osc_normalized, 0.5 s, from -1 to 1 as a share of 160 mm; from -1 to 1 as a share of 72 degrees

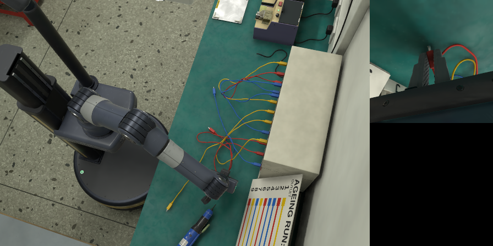R 643 -85 777, 5 39 -92, -99 14 0, 11. Base. Camera 749 -410 2248, -21 32 -92, 95 30 -11

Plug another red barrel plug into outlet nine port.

[-0.005, -0.078, 0.216, -0.097, 0.007, 0.171, 1.00, 0.000, 0.000, 0.000]
